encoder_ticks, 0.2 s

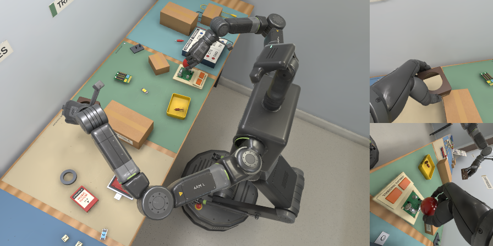R joints 89 79 -73 125 107 -54 -61, 425 -229 89, 50 4 -87, -6 100 1, 34, tips 14 13 124, 15 79 125, 6 45 63, -10 43 56, -22 41 51. L joints 104 53 -75 79 88 -65 47, 640 273 200, 8 -49 -87, -98 -18 0, 72, tips 15 -5 124, 21 -92 126, 4 -92 125, -12 -92 121, -27 -90 109. Torso joints 213. Base. Camera 186 647 1041, 11 -50 -86, -91 -40 12
3061,2949,1218,3472,3265,1438,1354,34,14,13,124,15,79,125,6,45,63,-10,43,56,-22,41,51,3227,2651,1196,2951,3044,1311,2588,72,15,-5,124,21,-92,126,4,-92,125,-12,-92,121,-27,-90,109,213,0,0,2048

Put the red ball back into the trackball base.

3045,2946,1209,3477,3248,1458,1347,19,15,36,120,17,56,121,6,45,63,-10,43,56,-21,41,52,3227,2651,1196,2951,3044,1311,2588,57,19,-64,106,21,-57,122,4,-73,122,-12,-84,122,-26,-89,109,213,0,0,2048
